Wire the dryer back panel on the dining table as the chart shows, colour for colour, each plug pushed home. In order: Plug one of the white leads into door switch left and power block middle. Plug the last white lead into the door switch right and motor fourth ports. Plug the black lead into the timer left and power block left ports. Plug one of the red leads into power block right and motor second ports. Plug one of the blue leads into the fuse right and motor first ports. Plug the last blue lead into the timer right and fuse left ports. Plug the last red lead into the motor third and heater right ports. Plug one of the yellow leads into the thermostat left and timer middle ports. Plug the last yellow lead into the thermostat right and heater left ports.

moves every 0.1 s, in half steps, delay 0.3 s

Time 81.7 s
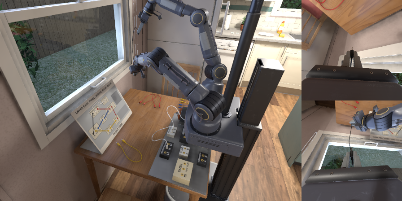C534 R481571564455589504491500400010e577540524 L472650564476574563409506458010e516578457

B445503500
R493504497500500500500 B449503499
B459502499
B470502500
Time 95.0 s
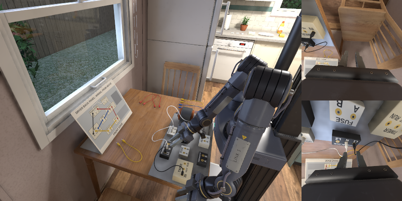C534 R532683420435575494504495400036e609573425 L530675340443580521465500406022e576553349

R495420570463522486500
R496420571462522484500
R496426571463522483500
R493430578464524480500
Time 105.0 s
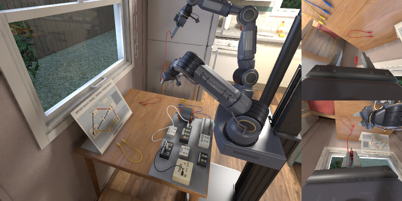C534 R534571543455589504490500400010e633535515 L529650531478580555407500463060e544572426

hold
R501498497
hold
hold
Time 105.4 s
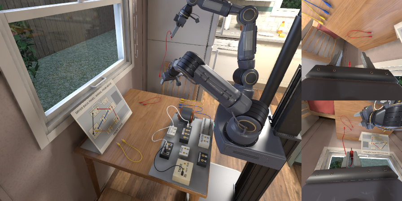C534 R534571543455589504490500400010e633535515 L529650531478580555407500463060e544572426

hold
hold
hold
hold
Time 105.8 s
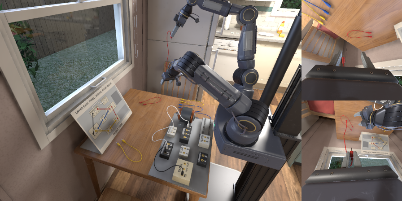C534 R534571543455589504490500400010e633535515 L529650531478580555407500463060e544572426

hold
hold
hold
hold
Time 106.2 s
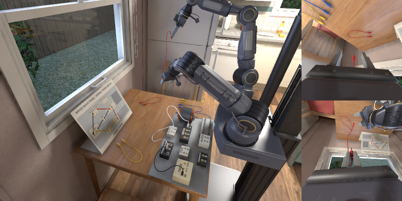C534 R534571543455589504490500400010e633535515 L529650531478580555407500463060e544572426

hold
hold
hold
hold
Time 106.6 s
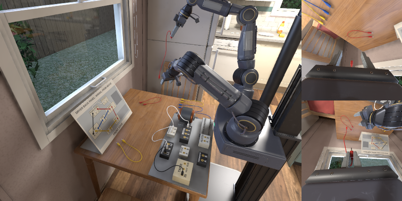C534 R534571543455589504490500400010e633535515 L529650531478580555407500463060e544572426

hold
hold
hold
hold
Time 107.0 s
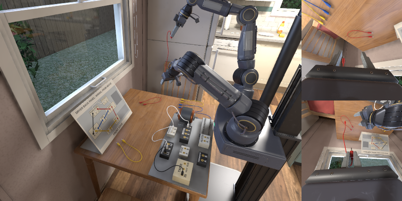C534 R534571543455589504490500400010e633535515 L529650531478580555407500463060e544572426

hold
hold
hold
hold
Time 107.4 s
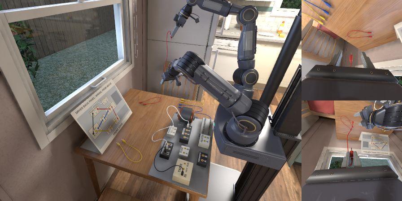C534 R534571543455589504490500400010e633535515 L529650531478580555407500463060e544572426

hold
hold
hold
hold
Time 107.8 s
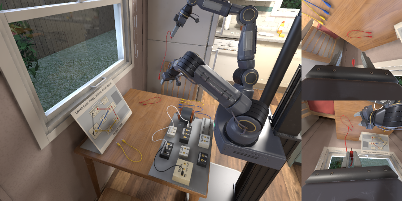C534 R534571543455589504490500400010e633535515 L529650531478580555407500463060e544572426

hold
hold
hold
hold
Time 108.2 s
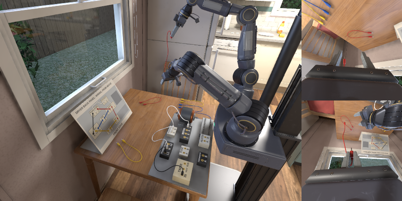C534 R534571543455589504490500400010e633535515 L529650531478580555407500463060e544572426

hold
hold
hold
hold
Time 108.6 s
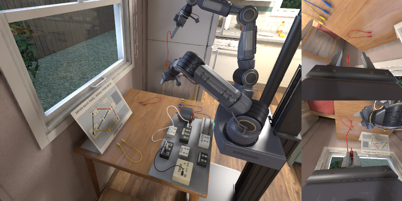C534 R534571543455589504490500400010e633535515 L529650531478580555407500463060e544572426

hold
hold
hold
hold
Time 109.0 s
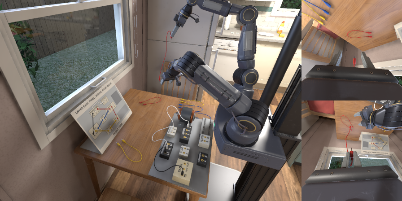C534 R534571543455589504490500400010e633535515 L529650531478580555407500463060e544572426

hold
hold
hold
hold
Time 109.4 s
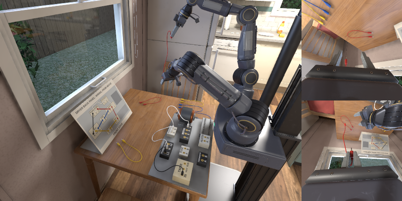C534 R534571543455589504490500400010e633535515 L529650531478580555407500463060e544572426

hold
hold
hold
hold
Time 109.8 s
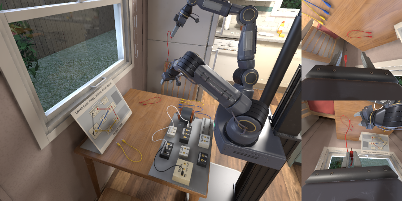C534 R534571543455589504490500400010e633535515 L529650531478580555407500463060e544572426

hold
hold
hold
hold
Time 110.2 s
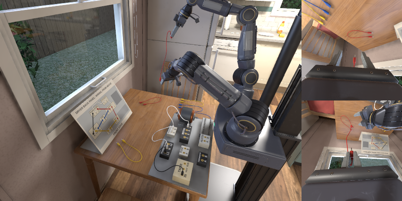C534 R534571543455589504490500400010e633535515 L529650531478580555407500463060e544572426

hold
hold
hold
hold
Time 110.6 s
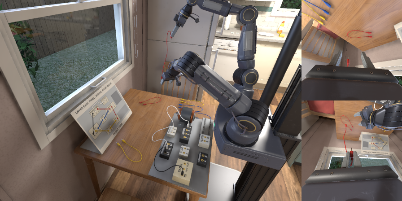C534 R534571543455589504490500400010e633535515 L529650531478580555407500463060e544572426

hold
hold
hold
hold
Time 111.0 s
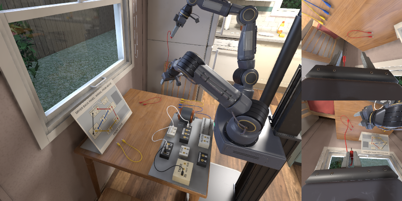C534 R534571543455589504490500400010e633535515 L529650531478580555407500463060e544572426

hold
hold
hold
hold
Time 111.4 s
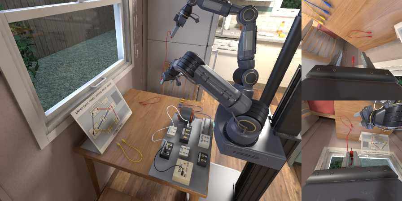C534 R534571543455589504490500400010e633535515 L529650531478580555407500463060e544572426

hold
hold
hold
hold
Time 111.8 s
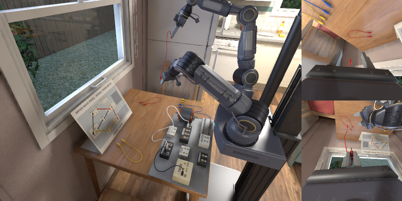C534 R534571543455589504490500400010e633535515 L529650531478580555407500463060e544572426

hold
hold
hold
hold
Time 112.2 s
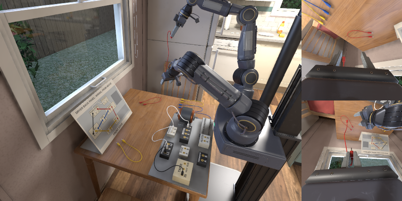C534 R534571543455589504490500400010e633535515 L529650531478580555407500463060e544572426

hold
hold
hold
hold
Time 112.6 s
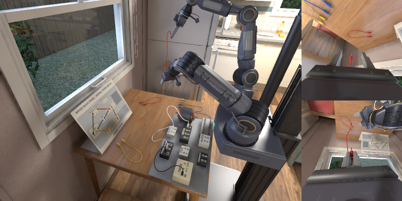C534 R534571543455589504490500400010e633535515 L529650531478580555407500463060e544572426

hold
hold
hold
hold
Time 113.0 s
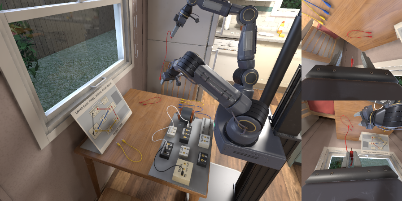C534 R534571543455589504490500400010e633535515 L529650531478580555407500463060e544572426

hold
hold
hold
hold
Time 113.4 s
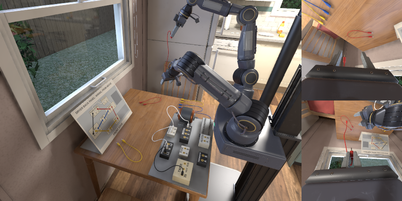C534 R534571543455589504490500400010e633535515 L529650531478580555407500463060e544572426

hold
hold
hold
hold
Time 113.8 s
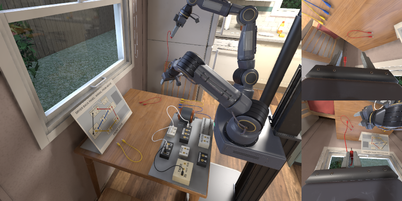C534 R534571543455589504490500400010e633535515 L529650531478580555407500463060e544572426

hold
hold
hold
hold
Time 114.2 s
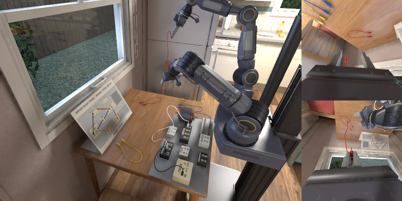C534 R534571543455589504490500400010e633535515 L529650531478580555407500463060e544572426

hold
hold
hold
hold
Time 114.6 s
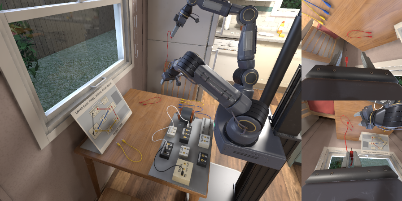C534 R534571543455589504490500400010e633535515 L529650531478580555407500463060e544572426

hold
hold
hold
hold
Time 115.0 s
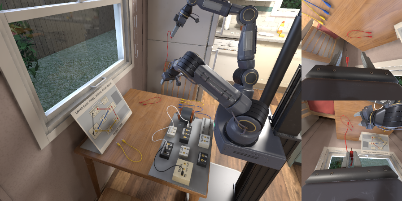C534 R534571543455589504490500400010e633535515 L529650531478580555407500463060e544572426

hold
hold
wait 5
L498500508502502499468
L497500521503502498500
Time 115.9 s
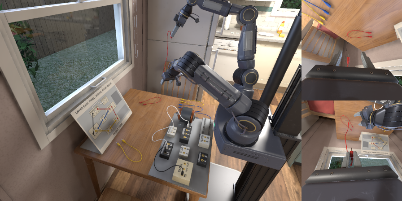C534 R534571543455589504490500400010e633535515 L529650531478580555407500463060e544572426

L495500534504500495500
L496500545504500495500
L494500546502500496500
L492500540502500496500
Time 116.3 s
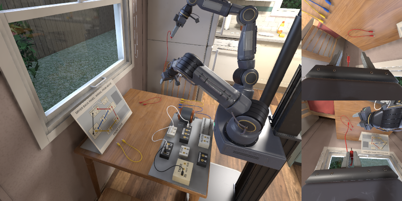C534 R534571543455589504490500400010e633535515 L528650534480580557407502464060e543574427

L490498533
L491498527
L494500520
L496498512
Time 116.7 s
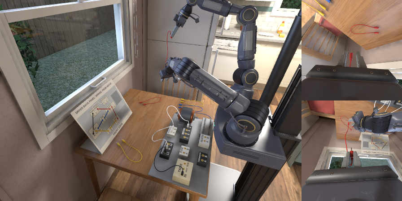C534 R534571543455589504490500401010e633535515 L526651544483580558407506464028e543581434

L498496504
hold
hold
L501498497500500500472
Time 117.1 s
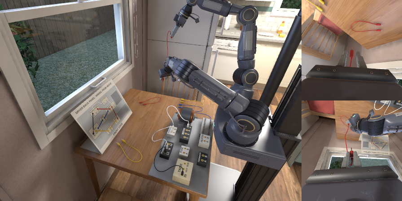C534 R534571543455589504490500400010e633535515 L525651548482580558407506464028e544585438

hold
hold
hold
hold
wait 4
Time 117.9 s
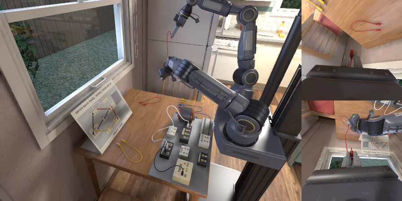C534 R534571543455589504490500400010e633535515 L525651548483580558407506464011e544585439

hold
B495500500
B484499500
L505496497 B471497500
B466496501
L506496498501500502500 B471497501
B485499500
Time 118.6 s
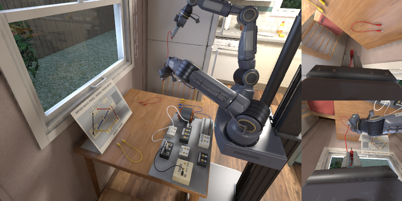C534 R536571542455589504490500400010e636535514 L527651548483580558407506464011e547585438

hold
L492504498
hold
hold
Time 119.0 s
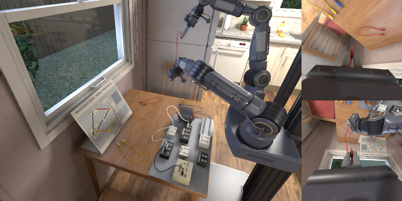C534 R550570538454589504490500400010e647535511 L540650544482579558407505464011e558585435

hold
hold
hold
hold
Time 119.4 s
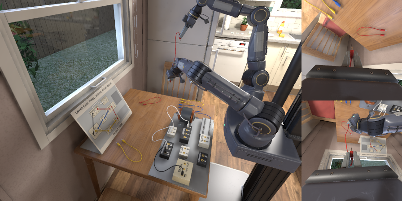C534 R548571539455589504490500400010e647535511 L539651544482579558407506464011e558585435

hold
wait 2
R500516493500498500500 L500496493
R500540488499496503500 L499490484500498500500
R500566481500492504500 L497480462500494500500
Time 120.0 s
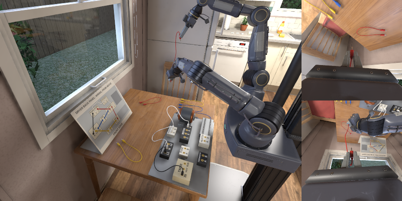C534 R548571539455589504490500400010e647535511 L539651544482579558407506464011e558585435

R501586476499490506500 L497468440500490500500
R500596469499490506500 L494466421499488498500
R498596468499490506500 L494468409498488497500
R501596464499488506500 L493476403498488497500e498452423
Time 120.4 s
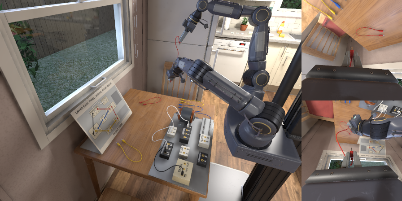C534 R547580537453588503493500400010e650535512 L538649541481579558408506462011e557581431

R501596457499488506500 L493484400501488497500e501456419
R503588448499490506500 L493492400502490496500
R503582441499490506500 L493496400501490494500
R505582433500488507500 L494498397501490494500
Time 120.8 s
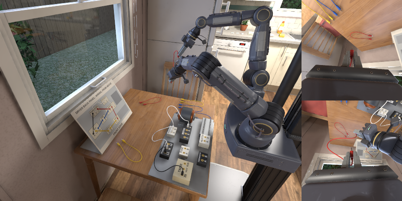C534 R547602531450586498502498400010e651535513 L537642522477580555412507453011e558568416

R504576429500488507500 L494498402502490496500
R506574423499490506500 L493500400502490496500
R504566421499490506500 L495500403504490495500e521480425
R505564419500490507500 L494500402505490497500e527482423
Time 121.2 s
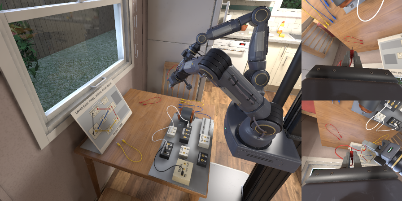C534 R547621519446584493510498401010e648536513 L535641500475580555416510446011e560559399

R507562417500490507500 L494498404503490498500e533482429
R509564414500488507500 L494498402503488498500e538482429
R507558417500490507500 L494498404504490500500
R506558416500490507500 L493500403503488501500
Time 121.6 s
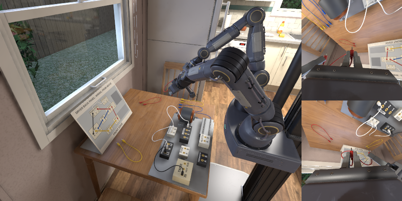C534 R548637501443581488518498402010e640537512 L534641479473579555421514440011e566553382

R506560413500490507500 L492504401503488501500
R507560415498490508500 L493512407503486501500
R507554422499490506500 L494520416501486502500
R506534449499494503500e453524478 L495522444499490503500
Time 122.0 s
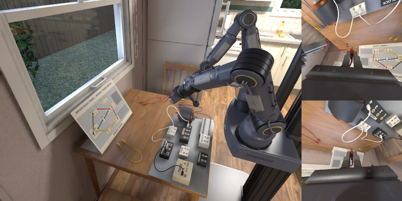C534 R549651483440578484526500403010e626540506 L532641457468577555427517434011e576549367

R505514478499496503500e478514495 L499520472499494503500
R505504492e490506499 L502518489498496501500
R503504493e493504497 L502516489498494501500
R502504492e492506495 L501514487498494501500e513476561
